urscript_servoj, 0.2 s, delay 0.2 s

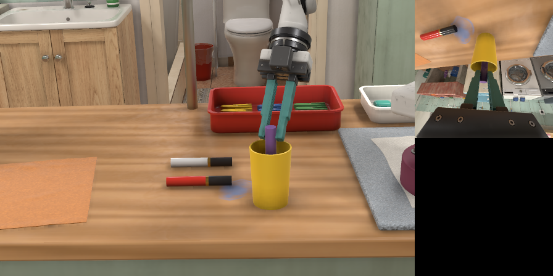R joints -19 25 134 48 54 -166, 199 231 123, -28 58 -76, -90 -43 0, 16. Camera -408 908 490, 69 -61 -38, -67 -74 -4
servoj([-0.3244, 0.4399, 2.3467, 0.8373, 0.9452, -2.8934])
rq_move(203)

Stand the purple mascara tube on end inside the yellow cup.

servoj([-0.3278, 0.4929, 2.3508, 0.9020, 0.9069, -2.9545])
rq_move(255)
